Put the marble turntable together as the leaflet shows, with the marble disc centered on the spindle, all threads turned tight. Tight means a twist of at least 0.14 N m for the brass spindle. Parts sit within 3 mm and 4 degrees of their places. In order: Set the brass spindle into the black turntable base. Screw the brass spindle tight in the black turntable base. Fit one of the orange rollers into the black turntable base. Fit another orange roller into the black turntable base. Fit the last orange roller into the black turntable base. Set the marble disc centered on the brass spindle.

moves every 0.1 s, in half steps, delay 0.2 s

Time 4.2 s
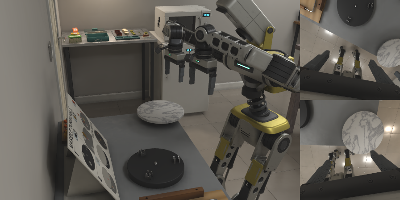C526 R533639597500600500453500588110e534596668 L553624529500600500453500588110e605587482

hold
B505500502
B517500506
B532500511
B545501516
B553501519
B555501520
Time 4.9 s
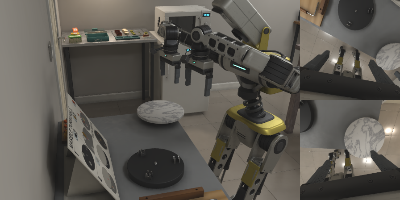C526 R525639590500600500451500587110e527596663 L547624523500600500451500587110e601587478

B552501519
B543501516
B529500511
B513500505
hold
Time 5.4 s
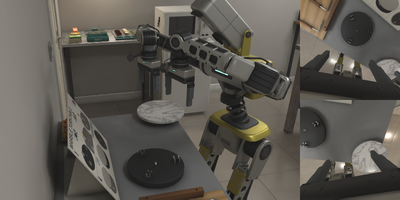C526 R500639568500600500445500584110e495596639 L527625502500600500445500584110e583587461

hold
hold
hold
hold
hold
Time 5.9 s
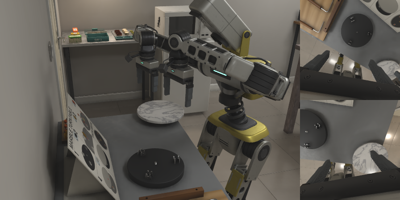C526 R500639568500600500445500584110e495596639 L527624502500600500445500584110e583587461

R491496507499500502460 L513500498
R475490517499500504460 L531500496
R454480528495502509460 L558500493
R430474536490502516474 L578500490
R408472537488502521500 L578500490
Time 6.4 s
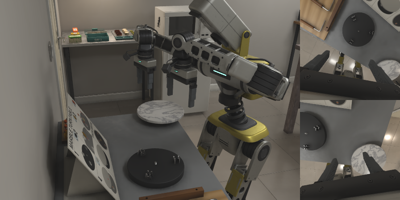C526 R494637571497600498445500584061e496597643 L534624501500600500445500584110e588588457

R392474535487502523500 L567500490
R382480528487502523500 L547500493
R376486519487502523500e508506513 L529500497
R376496509487504525500 L513500498
R375504500487504525500
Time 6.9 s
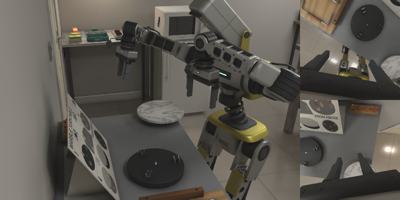C526 R469631579479597488447499585044e499601651 L549624499499600500445500584110e599589452

R377518492487502525500
R380530485487502525500
R387546477487502525500
R396560469485502524500
R409574463486502522500
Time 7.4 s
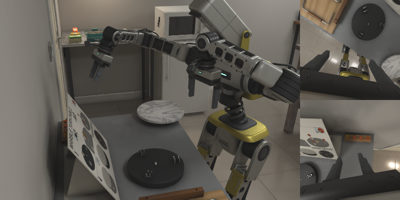C526 R433637577456587476450498586044e497605648 L550624499500600500445500584110e600589451

R421584459486502521500e481520470
R438594454488502521500e479526465
R450598455489502519500e481536465
R465598456488500515500e482540466
R476592460489500513500e482536466
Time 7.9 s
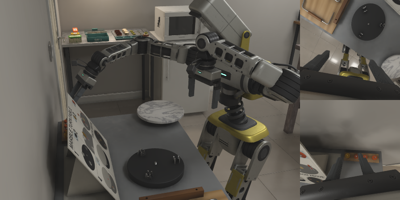C526 R414657568442575469451498587044e493610642 L550624499500600500445500584110e600589451

R489576466492500510500
R497558473
R499544480497500503500
R498534487
R501518492
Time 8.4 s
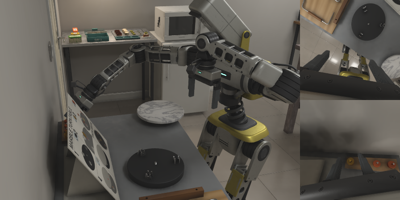C526 R409678559435567464452500588044e489620632 L550624499500600500445500584110e600589451

R501506496
hold
R500500500
R498500499
R496508499
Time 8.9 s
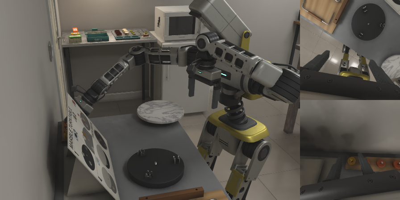C526 R409680558435567464452500588044e489622631 L550624499500600500445500584110e600589451

R495520496
R494532494
R492540493
R492544493
R493542495
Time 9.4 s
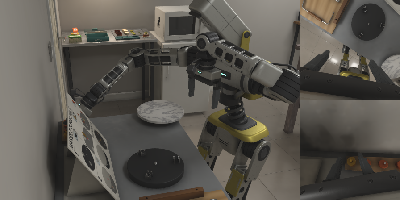C526 R407686557435567464452500588044e488625628 L550624499500600500445500584110e600589451

R496534499
R498526499
R498516499
R498510499
hold
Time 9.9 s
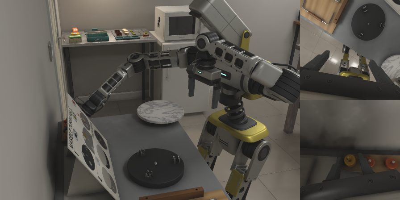C526 R406695556435567464452500588044e488629624 L550624499500600500445500584110e600589451

R500502500
R503500499500500500460
R500500500500500500460
R500500500500500500462
R500500500
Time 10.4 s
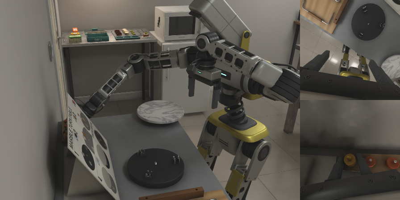C526 R406696556435567464452500588029e488629624 L550624499500600500445500584110e600589451

hold
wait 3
R500486500
R503470503
R517456525
R538450548501498498500
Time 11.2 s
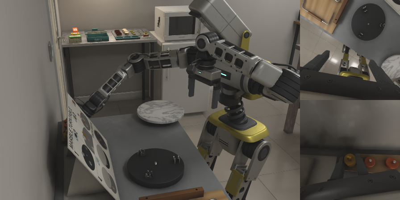C526 R406693557435567464452500588029e488628625 L550624499500600500445500584110e600589451

R563442561501494498500
R585440558503488499500
R601444545503482497500
R613450528503476497500
R620458509503472497500
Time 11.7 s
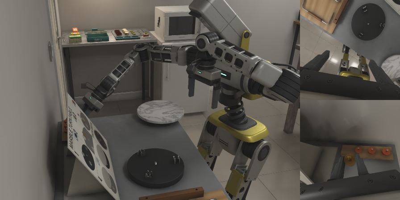C526 R425678570439568460445499583029e497620650 L550624499500600500445500584110e600589451

R624466493501468496500
R627474478501468496500
R627482467501468496500
R622486455501468496500
R620492445501468498500
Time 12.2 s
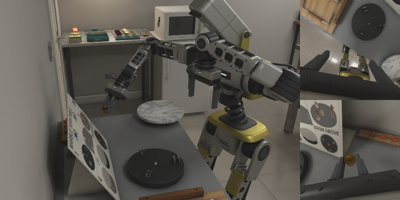C526 R458669568454571447424499565029e508618664 L550624499500600500445500584110e600589451

R617498436501470498500e478496479
R613502428498470499500e463496466
R606506419498468499500e452498444
R597512414498468499500e443504427
R589516407496470501500e441508411
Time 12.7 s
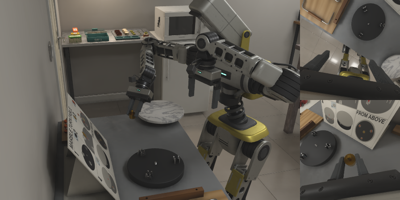C526 R486669553469571437410500544029e505618660 L550625499500600500445500584110e600589451

R580518401496470501500
R566522392496472501500
R549528388495474502500
R530530387495480502500
R512530396496486501500
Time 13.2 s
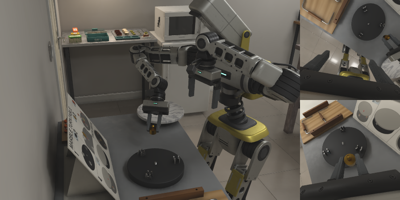C526 R509675523489569428401500515029e488622628 L550624499500600500445500584110e600589451

R499526415496492501500
R489522436
R484514456500498500500
R485510471
R490506486
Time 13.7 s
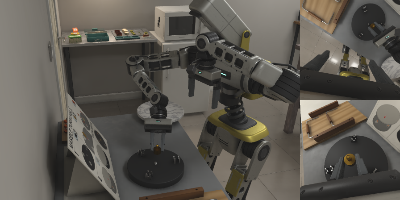C526 R510682502494567426400500508029e486627609 L550624499500600500445500584110e600589451

hold
hold
hold
R500498500
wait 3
R502510501
R502520501
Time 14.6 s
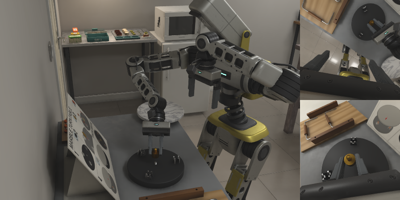C526 R508682500495567426400500507029e486627606 L550624499500600500445500584110e600589451

R502528501
R503528499
R501524498
R500518500
R500512500
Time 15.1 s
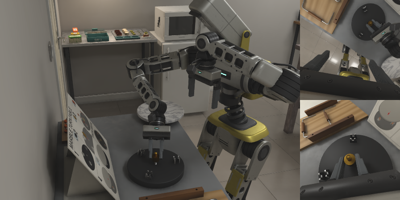C526 R509688500495567426400500507029e487631605 L550624499500600500445500584110e600589451

R500506500
R500502500
R500500500497500501500
hold
hold
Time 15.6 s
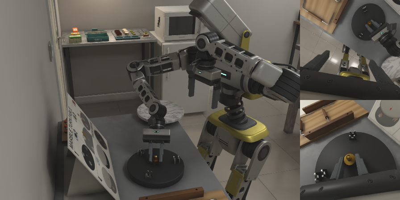C526 R509691499495567426400500507029e487634605 L550624499500600500445500584110e600589451

hold
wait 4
R500502500500500500510
R500502500500500500509
hold
hold
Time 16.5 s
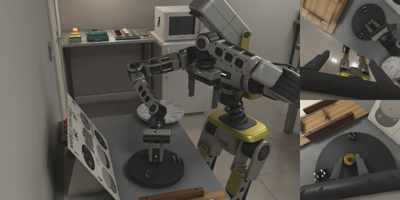C526 R509691499495567426400500507038e487634605 L550624499500600500445500584110e600589451

R500500500508500501500e496476482
R500502500524500498500e493446459
R500502500535500498500
R500504500537498498500
R499504502537498498500
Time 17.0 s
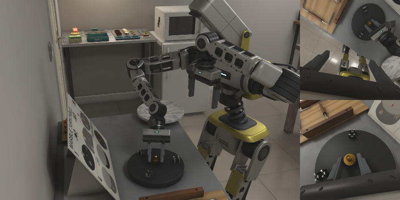C526 R509692499495575434400500507038e487629601 L550624499500600500445500584110e600589451

R499502502537500496500
R501502503537500496500
R501502503537498496500
R501502503537498498500
R501502503537500498500
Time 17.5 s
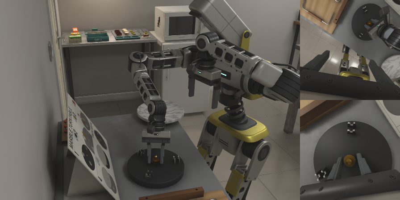C526 R509692500498594467400500506038e490616583 L550624499500600500445500584110e600589451

R501502503537500498500
R501500504537500498500
R501500503529500497500
R502500501513500498500
hold
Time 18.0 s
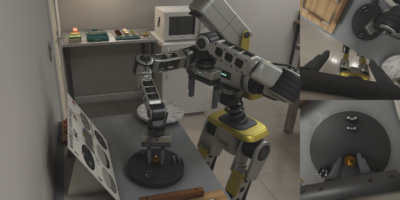C526 R509693501500600498400500505038e497615569 L550624499500600500445500584110e600589451

hold
hold
R500500500500500500462
hold
hold
hold
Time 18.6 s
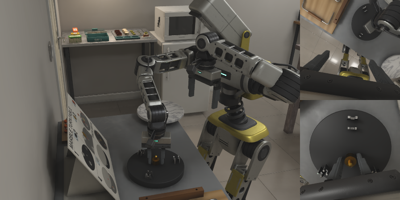C526 R509693501500600500400500505029e498616569 L550624499500600500445500584110e600589451

R500500500500524500500
R500500500500566500500
R500500500500598500500
R502500501500608500500
R502500501500608500500e503486497
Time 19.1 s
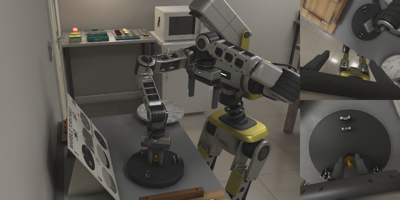C526 R509693501500600500407500537029e498615569 L550624499500600500445500584110e600589451

R502500501500608500500
R502500501500610500500
R502500501500610500500
R502500501500608500500
R503500499500608500500
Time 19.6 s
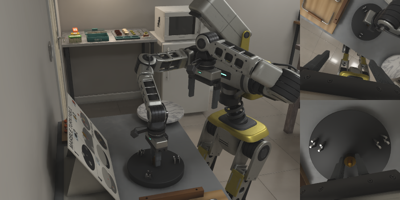C526 R509693501500600500483500599029e499613568 L550624499500600500445500584110e600589451

R503500499500610500500
R503500499500610500500e506484496
R503500499500592500500
R503500499500562500500
R503500499500544500500
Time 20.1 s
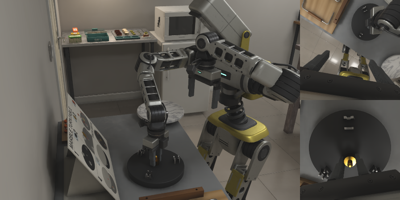C526 R509693501500600500568500573029e499611567 L550624499500600500445500584110e600589451

R503500499500538500500
R503500499500536500500
R503500499500534500500
R503500499500552500500
R503500499500580500500
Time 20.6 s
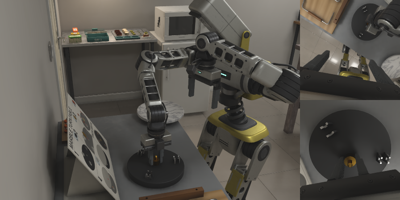C526 R509693501500600501595500532029e500609566 L550624499500600500445500584110e600589451

R503500499500600500500
R501500498500608500500
R501502498500610500500e508482494
R501502498500608500500
R501502498500608500500
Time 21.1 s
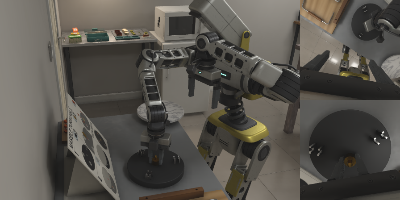C526 R509693501500600500588500452029e501606565 L550624499500600500445500584110e600589451

R501502498500610500500
R501502498500610500500
R501502498500608500500
R501502498500608500500e506492496
R501502498500608500500
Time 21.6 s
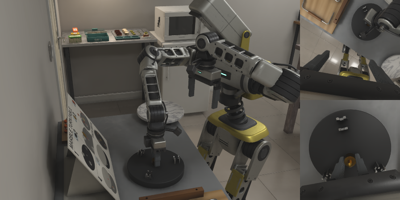C526 R509693501500600500515500401029e503603564 L550624499500600500445500584110e600589451

R501502498500608500500
R501502498500610500500
R500502500500586500500
R500502500500542500500
hold
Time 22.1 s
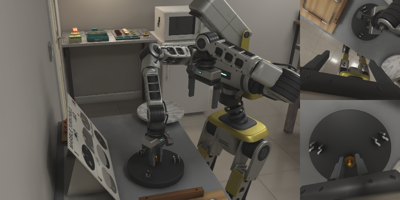C526 R509693501500600500418500442029e506599562 L550624499500600500445500584110e600589451

hold
R501500498500498500510
R501500498500498500509
hold
R499500502
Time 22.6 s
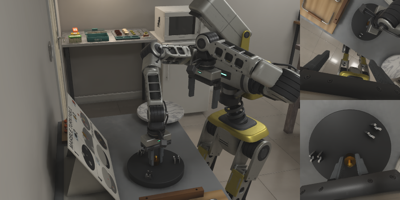C526 R509693501500600500413500451040e506599562 L550624499500600500445500584110e600589451

R499500502500492500500
R500500500500456500500
R500500500500416500500
R500500500500398500500
R500500500500394500500
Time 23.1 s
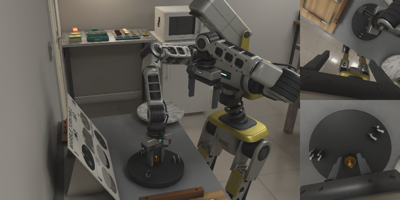C526 R509693501500600500427500432038e505600563 L550624499500600500445500584110e600589451

R500500500500394500500
R498502499500394500500
R498502499500394500500
R500500500500394500500
R502500501498394499500
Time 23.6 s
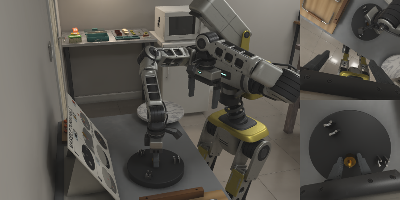C526 R509693501500600500517500401038e502606565 L550624499500600500445500584110e600589451

R502500501498392499500
R500500500500392500500
R500500500500394500500
R500500500500394500500
R500500500500394500500
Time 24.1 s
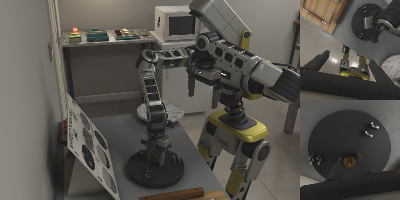C526 R509693501501600500592500461038e500610566 L550624499500600500445500584110e600589451

R499500502500394500500
R500500500498394499500e497506503
R500502500500394500500
R500500500500392500500
R500500500500392500500
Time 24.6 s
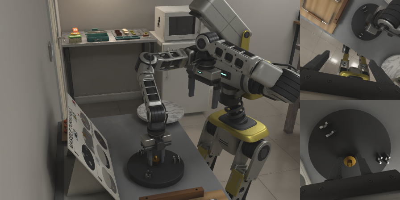C526 R509693501500600500588499547038e499612567 L550624499500600500445500584110e600589451

R500500500500394500500
R500500500500394500500
R500500500500394500500
R500500500500394500500e499500502
R500500500500394500500
